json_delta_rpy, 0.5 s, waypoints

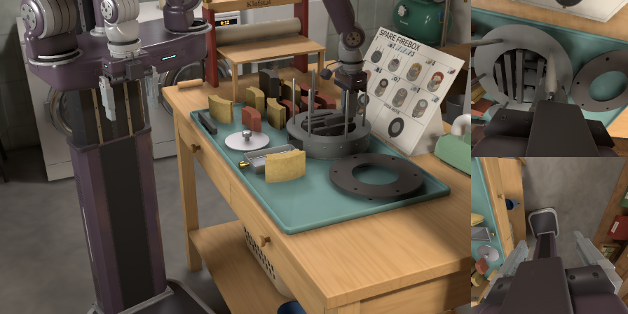R 327 -125 303, 0 0 -100, 0 -100 0, 94. L 350 530 124, 0 0 -100, 96 -26 0, 15. Base. Camera 1486 -644 792, -74 50 -45, 58 81 -4

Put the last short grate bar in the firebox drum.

{"right": {"position": {"x": -0.1, "y": -0.2, "z": 0.0}, "rotation": {"roll": 0.1, "pitch": -0.1, "yaw": 0.0}}, "left": {"position": {"x": -0.6, "y": 0.1, "z": -24.2}, "rotation": {"roll": -0.1, "pitch": 0.2, "yaw": 0.2}, "grip": 0.00}, "base": {"forward": 0.2, "left": 0.0, "turn_left": 0.0}}
